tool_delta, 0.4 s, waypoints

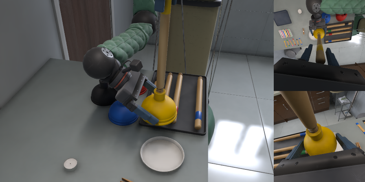R 61 491 558, 78 59 -19, -23 0 -97, 106. L 64 187 560, -2 100 2, 56 0 83, 46. Camera 632, 0 61 79, 100 0 0

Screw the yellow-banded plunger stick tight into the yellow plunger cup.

R500500500500500500490 L500500500500496500500
